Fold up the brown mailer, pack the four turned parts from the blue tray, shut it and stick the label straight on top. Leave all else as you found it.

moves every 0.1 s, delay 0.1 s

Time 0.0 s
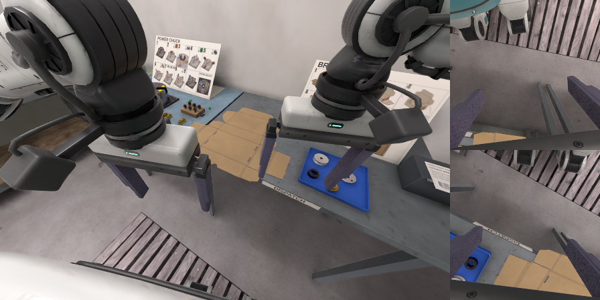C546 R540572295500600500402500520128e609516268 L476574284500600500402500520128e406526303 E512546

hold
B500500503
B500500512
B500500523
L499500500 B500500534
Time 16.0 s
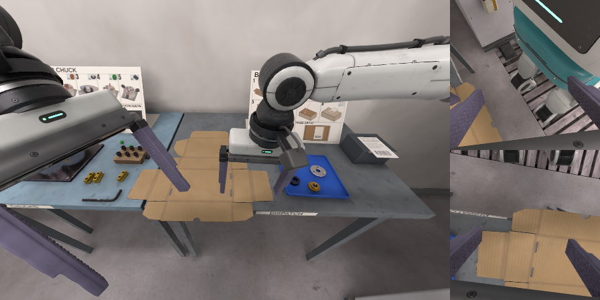C544 R518587301494600500400494502128e597515294 L480553268557574465467482407128e378525258 E495543

L521471502463473492500
L520473501458476494500e498517501
L519475501454479496500e499523504
L517475505451482497500e500523504
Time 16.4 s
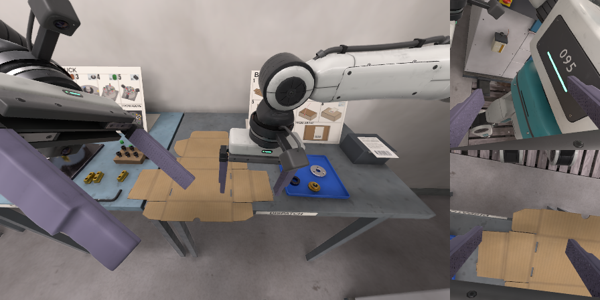C544 R518587301494600500400494502128e597515294 L489540269579541454496429430128e377532257 E495543

L515474510448484498500e500524503
L512474517445486499500e501527502
L508476524443489499500e501526501
L504480531441491499500e501528498
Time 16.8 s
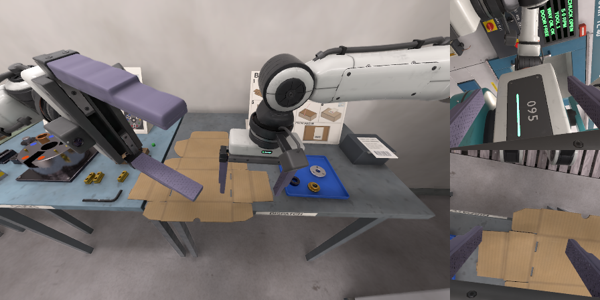C544 R518588301494600500400494502128e597516294 L494529277589499455503400507128e377543259 E495543

L500484539438494498500e501530496
L497490549433496496500e501527495
L496500562430497494500
L497512571434495493500
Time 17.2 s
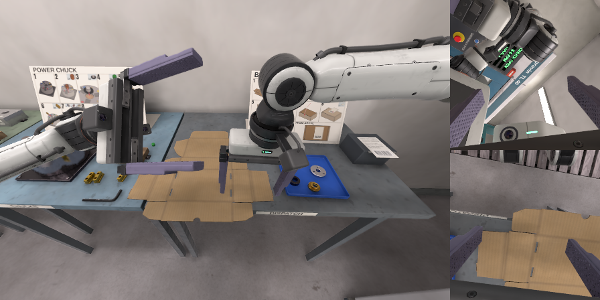C544 R518587301494600500400494502128e597515294 L494524295591464479496443582128e378552257 E495543

L499525574444490494500e502509499
L500535576458483499500e502499503
L499539575474477508500e502491507
L497536569488474517500e503485510
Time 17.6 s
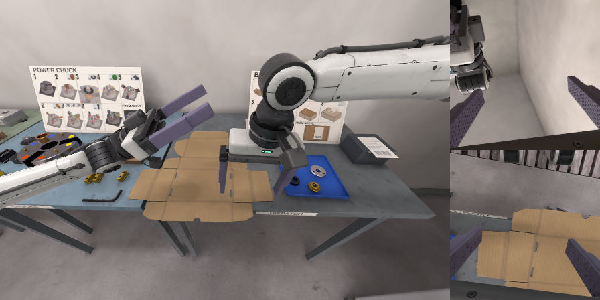C544 R518587301494600500400494502128e597515294 L493539332587464534471519594128e379556259 E495543

L495532560497476525500e503483510
L493529549501480530500e503480510
L490529539503485533500e503479509
L489529528503490534500e504481508
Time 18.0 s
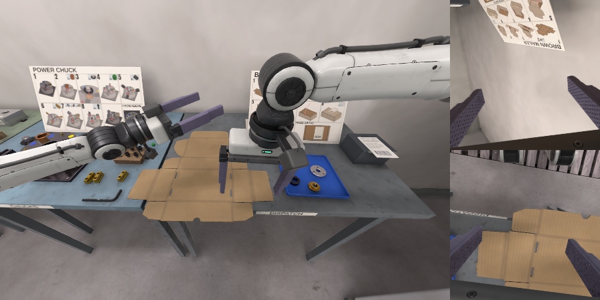C544 R518587301494600500400494502128e597515294 L490553355580500560440501580128e381547263 E495543

L486529519501494533500e504481507
L487529508499499532500e504479507
Re500502499 L486528500498503531500e504479506
L486524493497506530500
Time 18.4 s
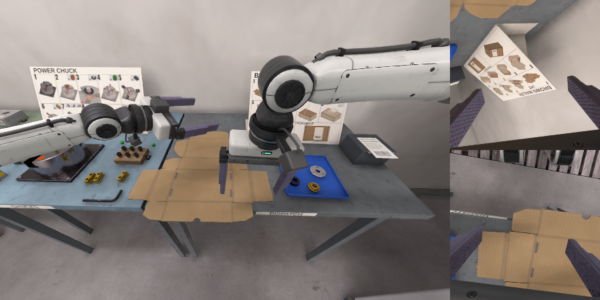C544 R518588301494600500400494502128e597515294 L484565360570532564442475577128e382541265 E495543

L487521486496509527500
L487519481495512525500
L487517478494513522500e505480503
L487514475492513519500e505482503
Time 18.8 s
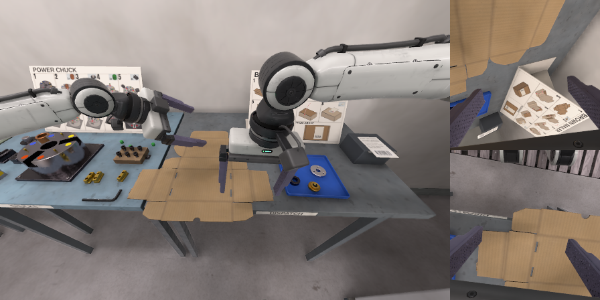C544 R518587301494600500400494502128e597515294 L478575352559565548472461588128e384530267 E495543

L488513472490513516500e505486503
L489513470489512512500e505486502
L490513471487510508500e504490502
L492511474486507505500e504494503
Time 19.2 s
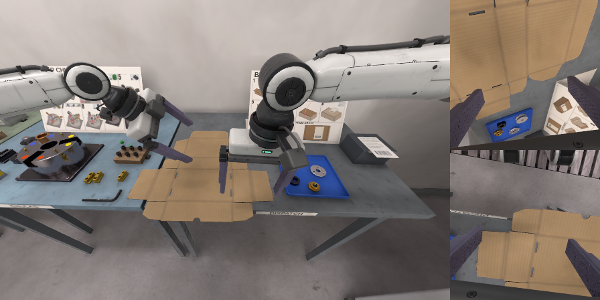C544 R518587301494600500400494502128e597515294 L473580340552581528493471596128e385526268 E495543

L494510477487505503500e504495503
L495508480488503502500e504496503
L496506484489502501500e503497502
L498504487491501500500e502497501
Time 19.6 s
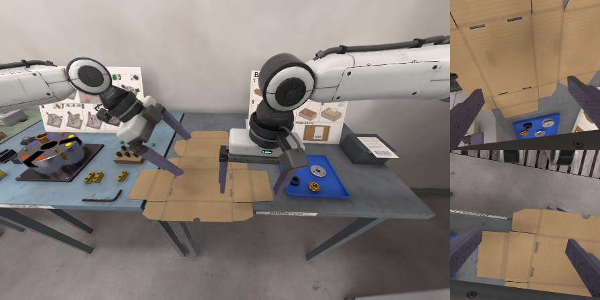C544 R518587301494600500400494502128e597515294 L470584329550587506501492600128e387523269 E495543

L498503490493500500500
L499502493495500500500
L500502496
hold
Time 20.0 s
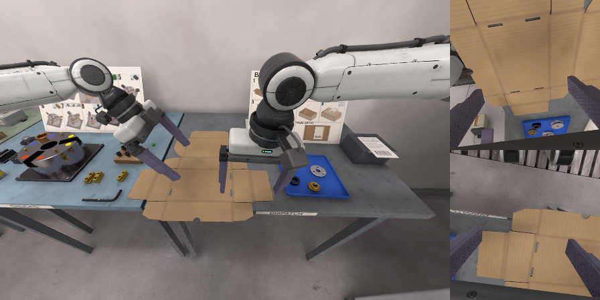C544 R518587301494600500400494502128e597515294 L470585326550587499501500600128e388523269 E495543

hold
R500509500500499500460 L507514500500500500460
R500519500500499500460 L515528500500500500460
R499522500500500500460 L519533499500500500460e509509511
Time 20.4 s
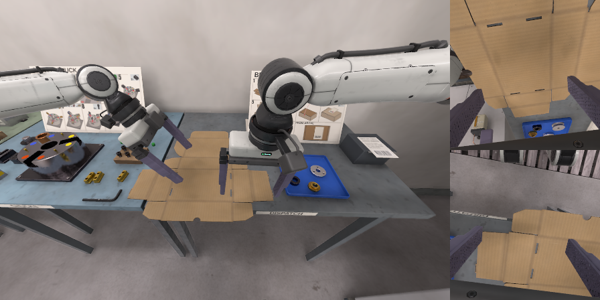C544 R518590301494600500400494501126e597516294 L472590326550587499501500600128e388524270 E495543

R499521500500500500460 L518532499e510508511
R499521500500499500466 L518532499500500500462e511511512
R499521500 L517531500e511513512
R499517500 L514525500e509510509
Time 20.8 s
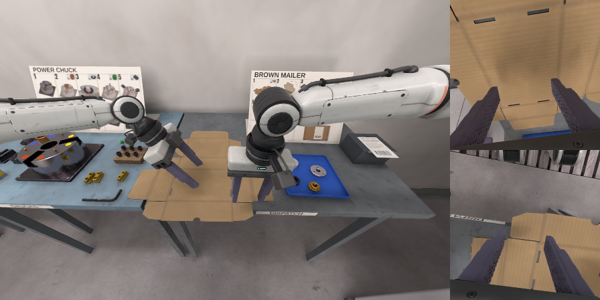C544 R517601301494600500400494500060e595522297 L481606326550587499502500600080e394531277 E495543

R500512500 L509519500500499500500e508507507
L505514500
R500501500 L501511501
L500510501
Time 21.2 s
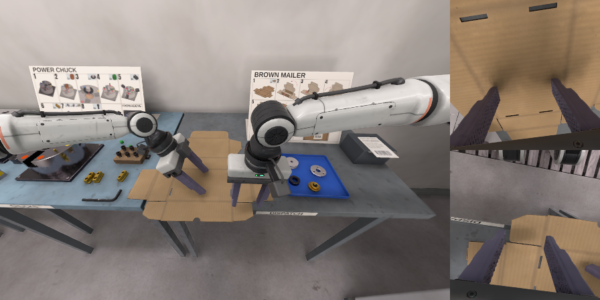C544 R517604301494600500400494500060e595523297 L484613326550587499501501600080e396533279 E495543

L500509500
L499510499
hold
hold
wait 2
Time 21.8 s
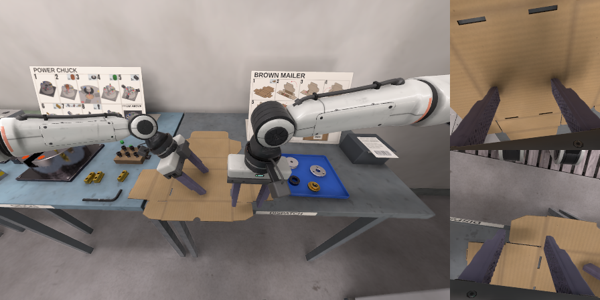C544 R517604301494600500400494500060e595523297 L484613326551586500501500600079e396534279 E495543

R500500502
hold
R500500502
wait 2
R500510501
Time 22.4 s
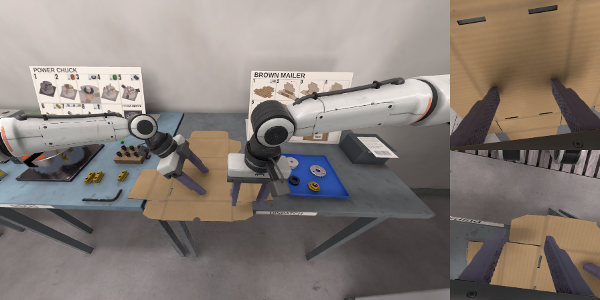C544 R517604302494600500400494500060e595523297 L484613326551586500501500600079e396534279 E495543

R500519501 L499509499
R500522501
R500520502
R499515502
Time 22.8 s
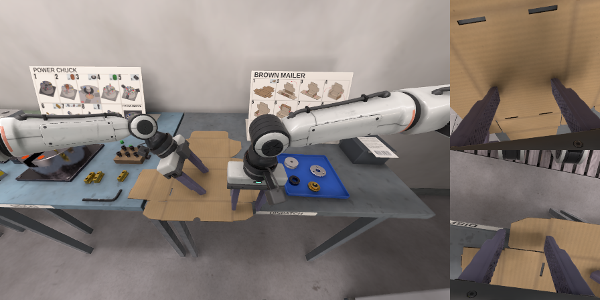C544 R517611302494600500400494500060e595527298 L484613326551586500501500600079e396534279 E495543

R498510501
R495505501
R493501501
R493499500
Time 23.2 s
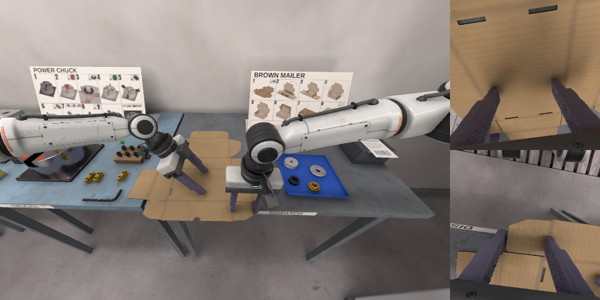C544 R516615302495600500400495501060e592529300 L484613326550586500501500600079e396534279 E495543

R497497500
R496493500500499503500e502495498
R496489500500499504500e508493496
R495486501500500507500 L500509499
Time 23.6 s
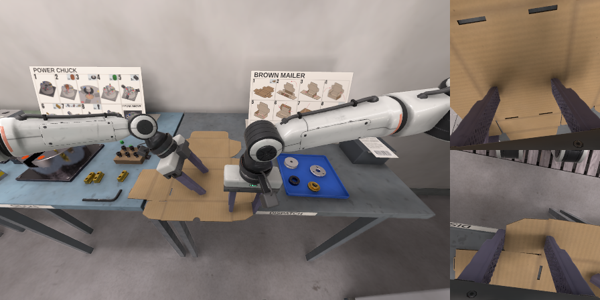C544 R515612302493600500400493500060e593527299 L484613326550586500501500600079e396534279 E495543

R494484501500500510500
R490481501500500512500
R486479501500500514500
R480480501500500515500
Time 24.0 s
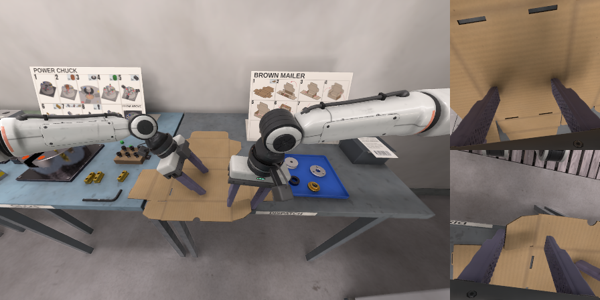C544 R512604302477597500403477501061e602528295 L484613326550587500501500600079e396534279 E495543

R475484501500499514500
R469495501500499511500
R465508501e482504512
R468524501499500502500
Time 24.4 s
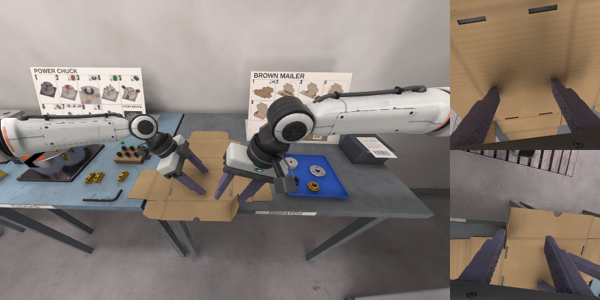C543 R500597303464593501407464500059e599527297 L484613327550587500501500600080e396534280 E495543

R476539501499500498500
R491546500499500495500
R493526501501500498500
R498515501501500499500
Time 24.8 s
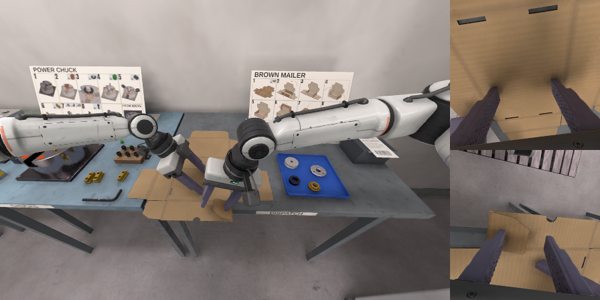C544 R494611302469595501405469500060e588532302 L484613326550586500501500600079e396534279 E495543

hold
R502500501
R505492501
R508484501
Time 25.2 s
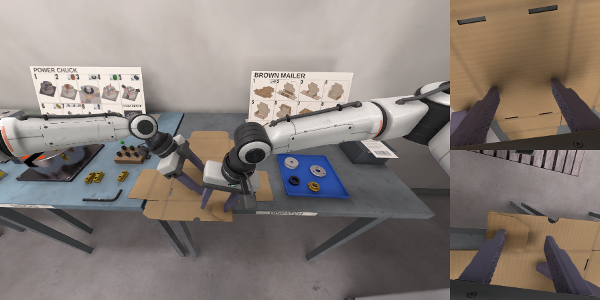C544 R495610302470595501405470500060e589532301 L484613326550586500501500600079e396534279 E495543

R509478501
R510473501e511485493
R510472504e510482492
R510479519499500497500e505488496
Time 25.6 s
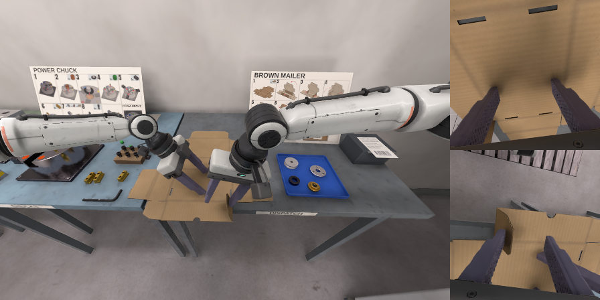C544 R499598303469595501405469500060e594525298 L484613326550586500501500600079e396534279 E495543

R511489536499500495500
R514498542499500495500
R517505541500500495500
R519510541500500494500
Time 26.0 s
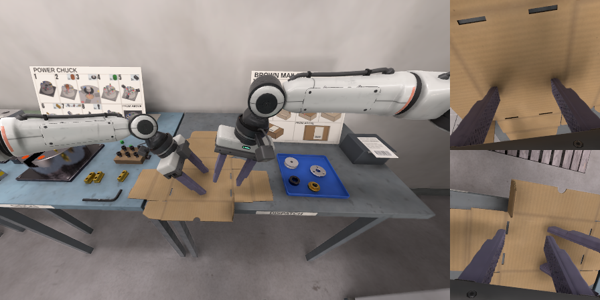C544 R505596319476597500403476500060e593526299 L484613326550586500501500600080e396534279 E495543

R520513540500500494500
R521514539501500494500e492504504
R520516539501500494500e491504504
R516521537501500495500e487507506
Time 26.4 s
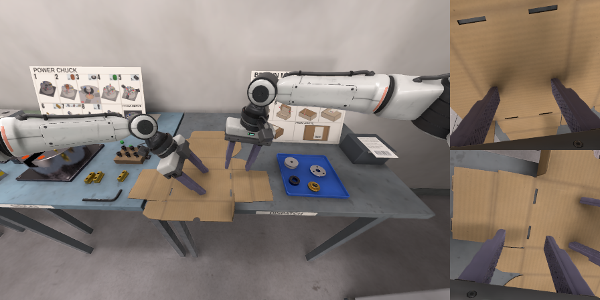C544 R513601334484599500401484500060e591528300 L484613326550586500501500600080e396534279 E495543

R512526533500500495500
R506525524500500494500
R503521515501500494500
R501512508
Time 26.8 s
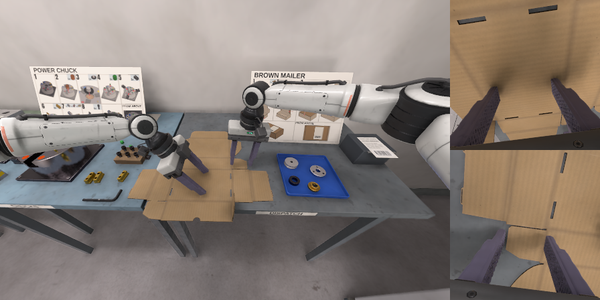C544 R518612347494600499400494500060e582533304 L484613326550586500501500600080e396534279 E495543

hold
hold
hold
R499504501
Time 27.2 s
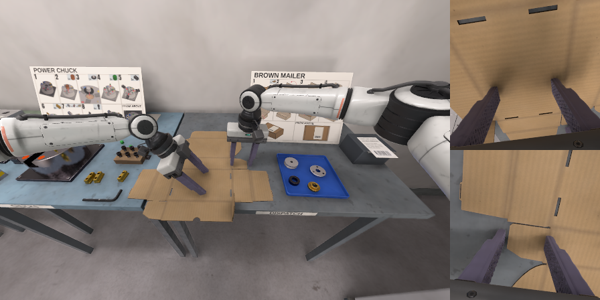C544 R518613348494600500400494500060e581533304 L484613326550586500501500600080e396534279 E495543

R498507501
R495506501
R493502501
R493500501
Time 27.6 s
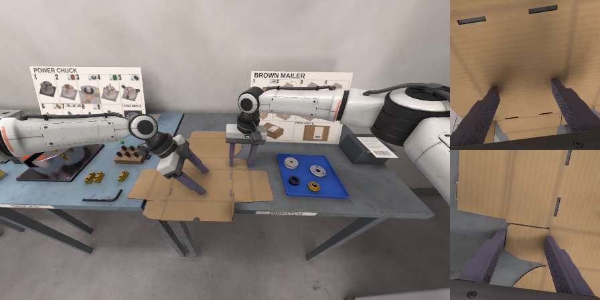C544 R516615348495600500400495500061e579534304 L484613327550586500501500600080e396534279 E495543

R495497501
R496493500500500503500
R495489500500500505500
R494486500500500507500
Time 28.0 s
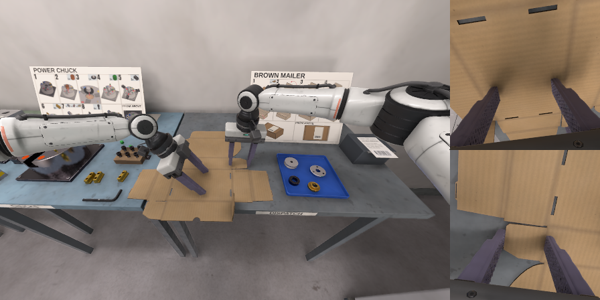C544 R516612348492600500400492500061e581533304 L484613326550587500501500600080e396534279 E495543

R492484500500500509500
R489482500500499512500
R485480500500499514500
R480481500500500515500e514500495
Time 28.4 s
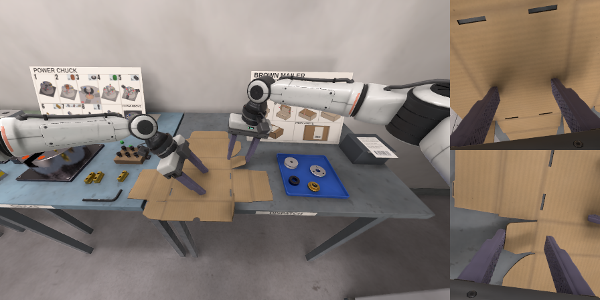C544 R514605348480598501402480500061e586533303 L484613327550587500501500600080e396534279 E495543

R474485500499500515500e508502497
R468495500499499511500
R465509500
R468525500499500500500
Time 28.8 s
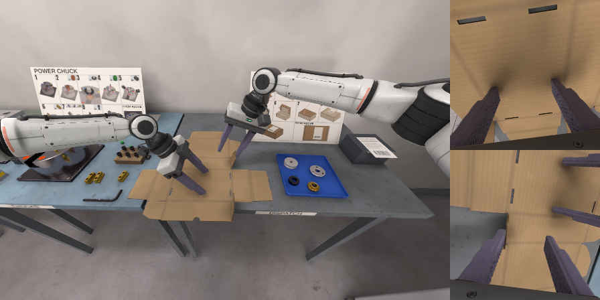C544 R501597349464593501407464500059e585533303 L484613327550587500501500600080e396534280 E495543

R477539500499500497500
R491547500499500495500
R493527501501500498500
R498517500
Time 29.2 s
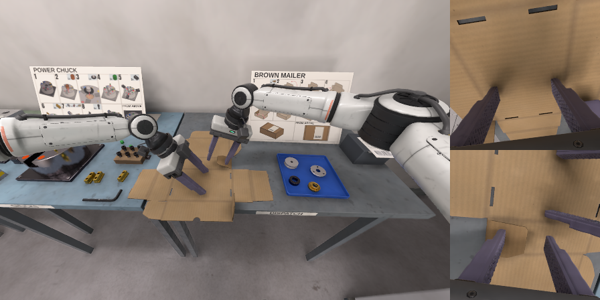C544 R494611348469595500405469500060e576539305 L484613327550586500501500600080e396534279 E495543

hold
R502501500
R505492500499500500500e504491499
R508484501
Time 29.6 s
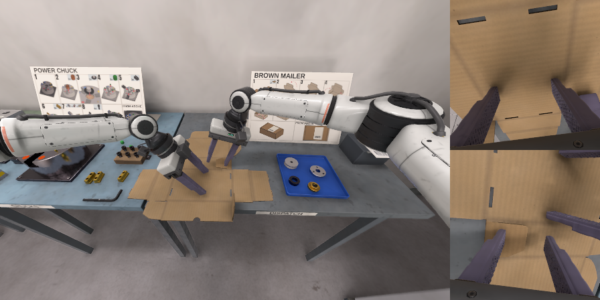C544 R495610348470595500405470500060e577537305 L484613326550586500501500600080e396534279 E495543

R510478501
R510474501
R511472499500497500500
R517478492502486498500
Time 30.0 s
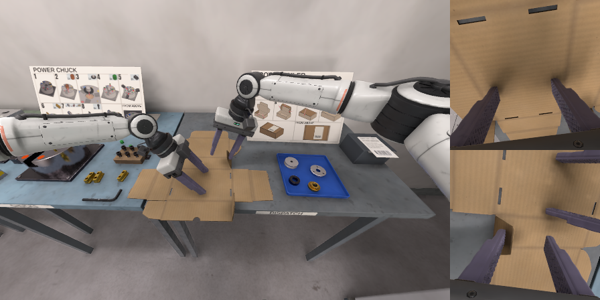C544 R499598348469595500405469498060e581531304 L484613326550586500501500600080e396534279 E495543

R525486484503474496500
R528492481503469496500e517493494
R529496481504468496540
R530500481504468495540
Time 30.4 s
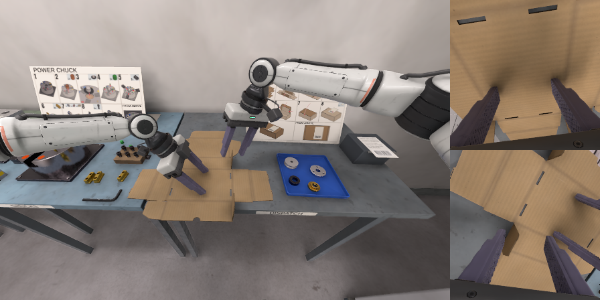C544 R511594340476597494413476456060e589529301 L484613326550586500501500600080e396534279 E495543

R531502482504468495540
R531503482503468495540
R531504482503468495540
R530506483504468495534e517498491
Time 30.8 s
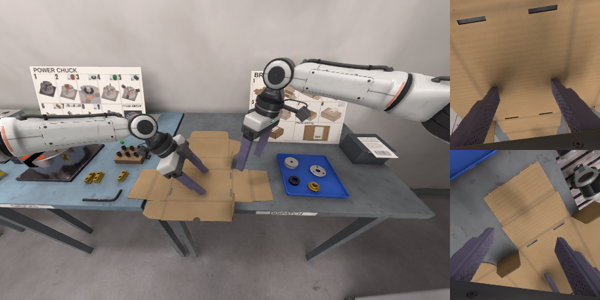C544 R525594331487599491444486418100e598530297 L484613326550586500501500600080e396534279 E495543

R529509485504469496500e518500490
R522518489503469496500e512506494
R514527494503470495500e503507499
R507525498503478496500e500508501
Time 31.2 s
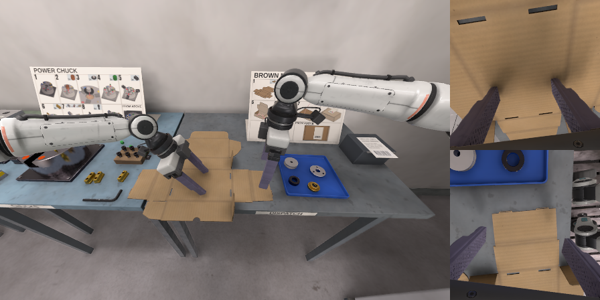C544 R535602326497600494488494401128e603531295 L484613327550587500501500600080e396534279 E495543

R502518500502487498500e498508502
R501511501500494499500e499503501
R500504501
hold
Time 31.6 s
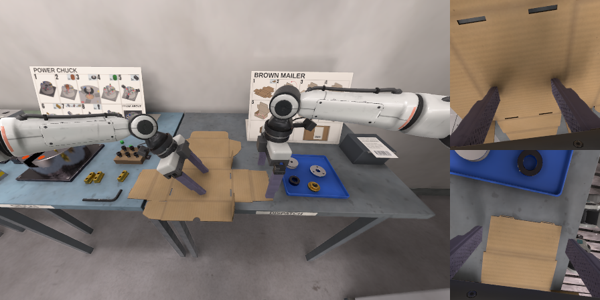C544 R536607325500600495500495400128e603533295 L484613326550586500501500600080e396534279 E495543

hold
R500512501
R500522502
R500520501
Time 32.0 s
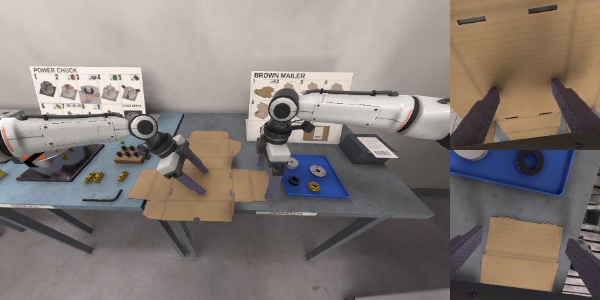C544 R536610325500600495500495400128e602534295 L484613327550586500501500600080e396534279 E495543

R499512501
R499506498
R500502496501500500500
R501503496502500500500
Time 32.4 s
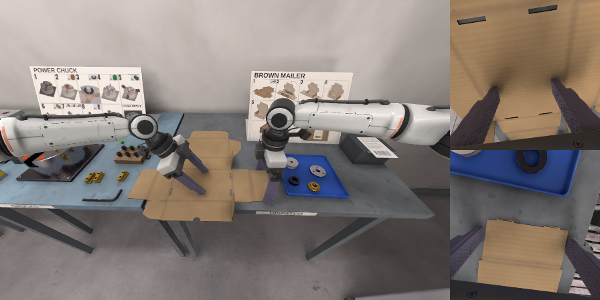C544 R536615325500600496500496400128e603537295 L484613326550586500501500600080e396534279 E495543

R500504499504500500496
R500503501
R500502502
hold
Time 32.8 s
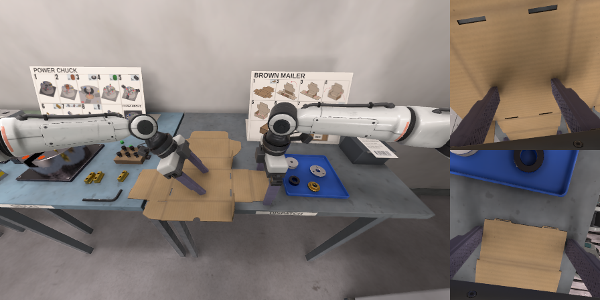C544 R536615325500600500500500400124e603537295 L484613327550586500501500600080e396534279 E495543

R500502501500500500496
hold
R500502501500500500496
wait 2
R500495501500500500507
R499488501
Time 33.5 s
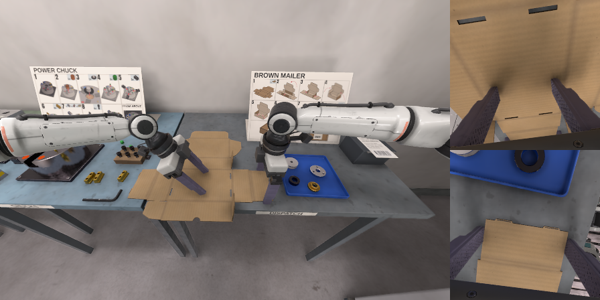C544 R536615325500600500500500400124e603537295 L484613326550586500501500600080e396534279 E495543

R497480501
R493474501
R485467502e490481504
R477463502
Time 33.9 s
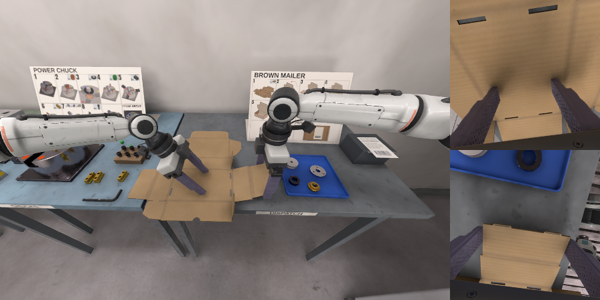C544 R533605325501600499500499400124e602533295 L484613326550587500501500600080e396534279 E495543

R468465502
R462470502
R458478502
R457485501
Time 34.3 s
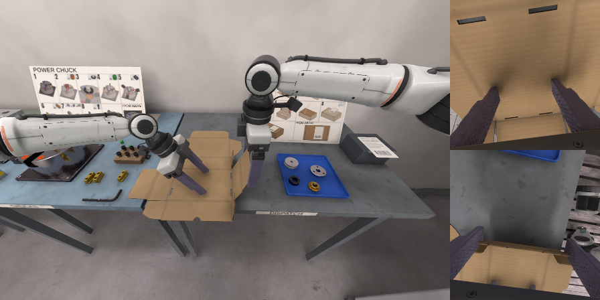C544 R516591325501600499499499400124e586525301 L484613326550586500501500600080e396534279 E495543

R461488501e468492507
R468496501501499502510e476494504
R481500501
hold
